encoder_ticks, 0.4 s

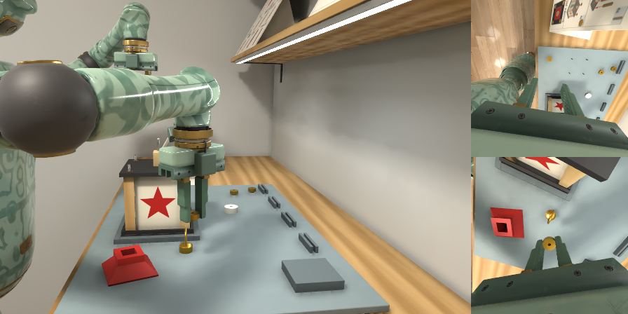R joints 105 37 -90 101 -122 112 -97, 499 -159 102, 0 0 -100, 82 58 0, 23. L joints 145 64 -97 117 -113 144 -99, 362 303 293, 0 0 -100, 98 -18 0, 46. Torso joints 275. Base. Camera 471 -794 322, 16 97 -18, 99 -16 2
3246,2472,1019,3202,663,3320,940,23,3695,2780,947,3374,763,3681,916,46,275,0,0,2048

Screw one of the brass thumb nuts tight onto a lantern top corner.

3247,2471,1019,3204,663,3321,942,0,3697,2785,948,3377,763,3681,916,46,275,-16,10,2048
